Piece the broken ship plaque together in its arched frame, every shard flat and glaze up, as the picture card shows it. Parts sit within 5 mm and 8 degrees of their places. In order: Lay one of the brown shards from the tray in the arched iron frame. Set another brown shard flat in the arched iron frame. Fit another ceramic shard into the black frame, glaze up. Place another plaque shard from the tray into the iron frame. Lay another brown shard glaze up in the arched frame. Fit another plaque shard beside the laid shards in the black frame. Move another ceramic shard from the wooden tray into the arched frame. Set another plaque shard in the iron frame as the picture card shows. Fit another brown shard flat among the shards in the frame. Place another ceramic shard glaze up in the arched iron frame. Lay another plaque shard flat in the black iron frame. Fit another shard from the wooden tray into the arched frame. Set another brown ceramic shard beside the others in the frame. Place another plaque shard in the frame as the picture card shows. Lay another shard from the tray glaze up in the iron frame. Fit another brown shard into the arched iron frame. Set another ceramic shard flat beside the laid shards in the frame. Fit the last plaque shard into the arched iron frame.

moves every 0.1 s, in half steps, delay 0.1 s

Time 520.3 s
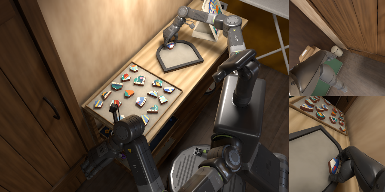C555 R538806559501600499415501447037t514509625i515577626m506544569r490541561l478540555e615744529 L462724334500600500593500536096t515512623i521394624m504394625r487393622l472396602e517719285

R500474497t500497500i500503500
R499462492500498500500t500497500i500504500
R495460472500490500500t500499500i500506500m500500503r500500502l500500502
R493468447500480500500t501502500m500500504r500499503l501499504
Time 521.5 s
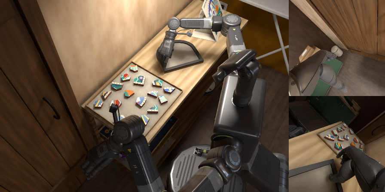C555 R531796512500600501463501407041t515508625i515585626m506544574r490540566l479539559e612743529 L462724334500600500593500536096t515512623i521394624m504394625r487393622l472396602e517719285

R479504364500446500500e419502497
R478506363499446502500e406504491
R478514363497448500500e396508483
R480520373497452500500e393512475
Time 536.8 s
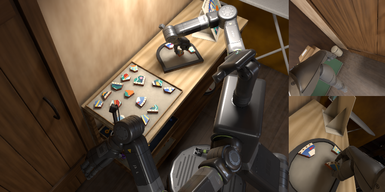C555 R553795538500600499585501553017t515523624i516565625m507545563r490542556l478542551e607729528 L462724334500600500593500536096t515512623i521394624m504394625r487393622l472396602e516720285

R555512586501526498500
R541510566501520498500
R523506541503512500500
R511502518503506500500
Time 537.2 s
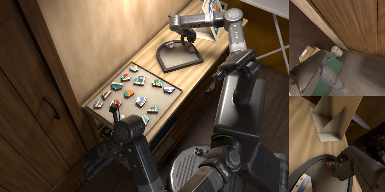C555 R565798557500600499594500535017t515523624i516565625m507545563r490542556l478542551e614734528 L462724334500600500593500536096t515512623i521394624m504394625r487393622l472396602e516720285

R503498505
hold
hold
hold
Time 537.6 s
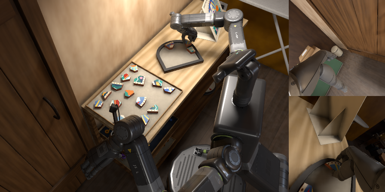C555 R566799560500600500594500533017t515523624i516565625m507545563r490542556l478542551e614734528 L462724334500600500593500536096t515512623i521394624m504394625r487393622l472396602e516720285

R501498498
Rt503512498i501489497r500501500
R501498496
hold
hold
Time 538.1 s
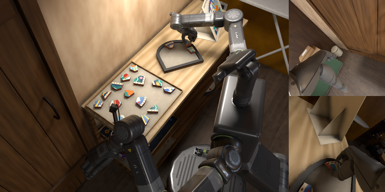C555 R566799560500600500594500533017t517523624i515565625m507545563r490543556l478542551e614734528 L462724334500600500593500536096t515512623i521394624m504394625r487393622l472396602e516720285

Rt499512497
hold
Rt499510498i501490498
R501498498498494499500t500508498i501492498
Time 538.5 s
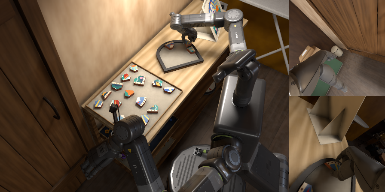C555 R566799560500600500594500533017t516523624i515565625m507545563r490543556l478542551e614734528 L462724334500600500593500536096t515512623i521394624m504394625r487393622l472396602e516720285

R504500498496490499500t500507499i501493498m500500501l500500501
R504508498497492500500t500505499i501494498m500500502r500499501
R503514500i500495499m500500503r500499502l501499502
R501516498t500505499i500496499r500499503l501499502e497510503
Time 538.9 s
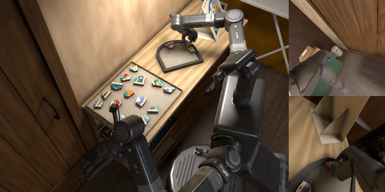C555 R567801559501600498593500538018t516522624i515566625m507545564r490543556l478542551e615735528 L462724334500600500593500536096t515512623i521394624m504394625r487393622l472396602e516720285

R500514500t500504499m500499503r500499503l501499502e499512502 Le504494498
R503512500l501499502
R507508498m500500503r500499502
R507506495l500500502
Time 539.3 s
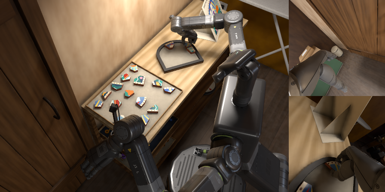C555 R567804560501600498593500538018t516522624i515566625m507543567r490541560l479540554e615737529 L462724334500600500593500536096t515512623i521394624m504394625r487393622l472396602e517719285

R505500497
Rt500503500i501496500r500500501l500500501
R501498498m499500501
hold
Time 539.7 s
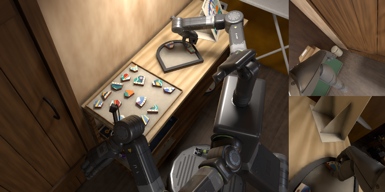C555 R568805559501600498593500538018t516522624i515566626m507544569r490541561l478540556e616737528 L462724334500600500593500536096t515512623i521394624m504394625r487393622l472396602e517719285

Rt499504500
Rt500503499i500497499
Rt500501500i500499500
R500496500t500499500i500501500
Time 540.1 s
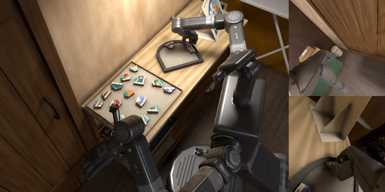C555 R568805559501600498593500538018t516522624i515566626m506544569r490541562l478540556e616737528 L462724334500600500593500536096t515512623i521394624m504394625r487393622l472396602e517719285

R500492500t500499500i500502500
R500488497t500498500i500502500
R498476496t500497500i500503500
R494466492500498500500t500493500i500510500m500500502r500500502l500500501
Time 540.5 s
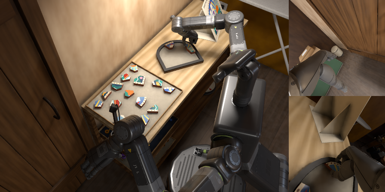C555 R568803559501600498593500538021t515520624i516568626m506544569r490541562l478540556e616737528 L462724334500600500593500536096t515512623i521394624m504394625r487393622l472396602e517719285

R480464478500492500500t500489500i500514500m500499503l500499502
R460472458500488500500t500490500i500513499m500499503r500499503l501499503
R434480436500482500500t500495500m500500503r500500502
R417492419501478498500t499500500r500500502
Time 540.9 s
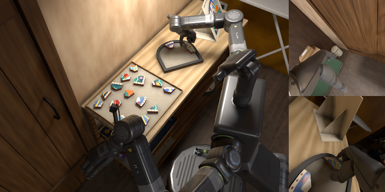C555 R561797553500600498590500543038t515509625i516582626m506543572r490540564l479539558e615735528 L462724334500600500593500536096t515512623i521394624m504394625r487393622l472396602e517719285

R407496408500474500500t500501500l500500501e418474498
R406498407500474500500t500501500e410470492
R404498406502474501500i499499500e404474484
R404498406499474502500e399478477
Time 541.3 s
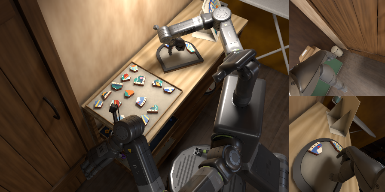C555 R542796534501600500580499560039t515510625i516584625m506544574r490541566l479539560e598730528 L462724334500600500593500536096t515512623i521394624m504394625r487393622l472396602e517719285

R403498404499472502500
R404498406499472502500
R404498406499472502500
R406496407499474502500e401494447
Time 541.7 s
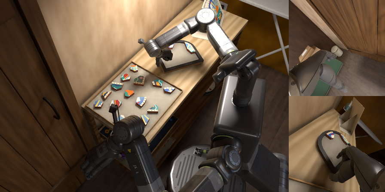C555 R521797513501600500566499575038t515510625i515583625m506544574r490541566l479539560e576727521 L462724334500600500593500536096t515512623i521394624m504394625r487393622l472396602e517719285

R406498407500474503500e403494438
R407498408500474503500e404480424
R404502406499472502500e408480414
R405506408502472501500
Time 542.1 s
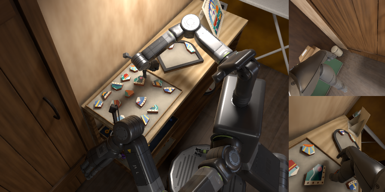C555 R501797492501600500551500586038t515510625i515583625m506544574r490541566l479539560e555724507 L462724333500600500593500536096t515512623i521394624m504394625r487393622l472396602e517719285

R408514411502474501500
R411520414499474502500
R426520427499478502500
R444516445500482503500
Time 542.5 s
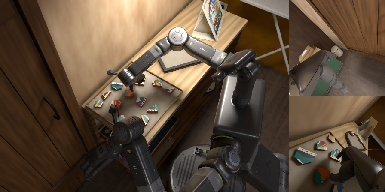C555 R481800473501600500533499594038t515510625i515583625m506544574r490541566l479539560e538727488 L462724333500600500593500536096t515512623i521394624m504394625r487393622l472396602e517719285

R468510467500490503500e478510458
R485504484499494502500
R495500496499498502500
hold
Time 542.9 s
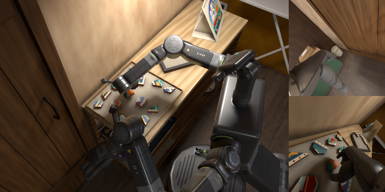C555 R474802466501600500526500596038t515510625i515583625m506544574r490541566l479539560e533730478 L462724333500600500593500536096t515512623i521394624m504394625r487393622l472396602e517719285

hold
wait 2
R503498503
R503496505
hold
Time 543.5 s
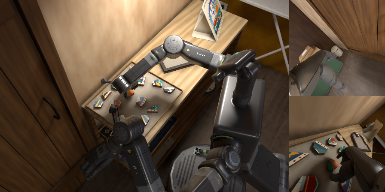C555 R474803466500600500527500596038t515510625i515583625m506544574r490541566l479539560e533730478 L462724333500600500593499536096t515512623i521394624m504394625r487393622l472396602e517719285

hold
hold
R503512503t500504500i501494500
R503524503
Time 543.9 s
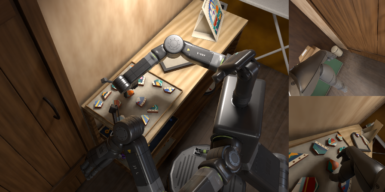C555 R474803467500600500527500596038t515510625i515583625m506544574r490541566l479539560e533730478 L462724333500600500593499536096t515512623i521394624m504394625r487393622l472396602e517719285

R503526503t500504500i500495500
R502518501t500504500i500495500
hold
Rt500504500i500496500
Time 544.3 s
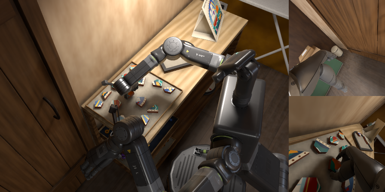C555 R475808467500600500526500596030t515515625i515575625m506544574r490541566l479539560e533733478 L462724333500600500593499536096t515512623i521394624m504394625r487393622l472396602e517719285

Rt500504500i500496500
Rt500500499i500501500
Rt500504499i500496499
Rt501508499i501492499m500500497r500500497l500500498
Rt501511499i501489498l501500497
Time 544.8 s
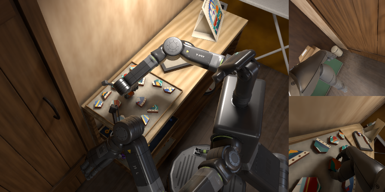C555 R475808467500600500527500596027t515517624i515574625m506544574r490541566l479539560e533734478 L462724333500600500593499536096t515512623i521394624m504394625r487393622l472396602e517719285

Rm500500497r500500497
R502492501t500512498i501489498m500500497r500500497l501501497
R502482501m500500497
R503460503m500500497r500500497l500500498
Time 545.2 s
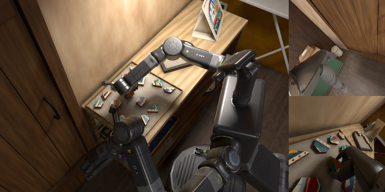C555 R474808467500600500527500596025t515518624i515573625m506544570r490540562l479539556e533733478 L462724333500600500593499536096t515512623i521394624m504394625r487393622l472396602e517719285

R507444504500498500500i501488498m500500497r500500497l500500498
R520442514500492500500
R536454528500484500500m500500497r500501497l500501498e533452544
R562470553500474500500
